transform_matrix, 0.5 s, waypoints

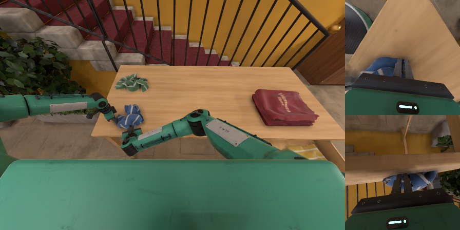R 471 262 835, 82 21 -54, -27 96 -3, 8. L 528 406 834, 0 -1 -100, 84 54 0, 6. Base. Head 0 57. Camera 124 3 1531, 54 0 -84, 0 -100 0
right matrix: -0.511 -0.269 0.816 0.471 -0.166 0.963 0.214 0.262 -0.843 -0.026 -0.537 0.835; gripper: 0.008
left matrix: -0.535 0.845 0.001 0.528 0.845 0.535 -0.010 0.406 -0.009 -0.004 -1.000 0.834; gripper: 0.006
base: 0.000 0.000 0.000
head: 0.002 1.001

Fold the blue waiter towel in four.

right matrix: -0.512 -0.269 0.816 0.471 -0.166 0.963 0.214 0.265 -0.843 -0.026 -0.537 0.835; gripper: 0.003
left matrix: -0.535 0.845 -0.009 0.526 0.845 0.535 -0.011 0.407 -0.004 -0.013 -1.000 0.830; gripper: 0.001
head: 0.002 0.999
